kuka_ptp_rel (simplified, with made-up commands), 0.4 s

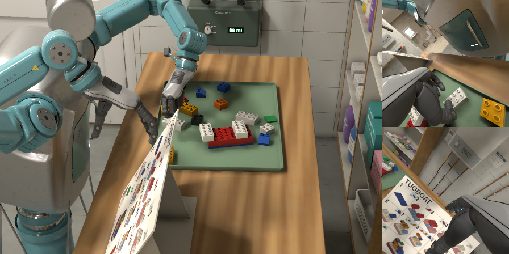R joints 52 124 5 114 123 -81 22, 370 -392 320, 0 0 -100, 100 0 0, 96, tips 15 -12 123, 21 106 124, 4 106 125. L joints 123 52 -108 120 127 -56 -55, 403 129 47, 0 -1 -100, 33 94 0, 15, tips 17 -26 106, 17 -68 108, 6 -44 74. Torso joints 170. Base. Camera 620 -1457 1036, -9 84 -54, 100 10 -1

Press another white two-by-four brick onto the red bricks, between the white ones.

L: PTP_REL {A1 -2.92, A2 -0.55, A3 -1.21, A4 -0.05, A5 -2.96, A6 2.03, A7 -0.30}
L: GRIP(15.2)
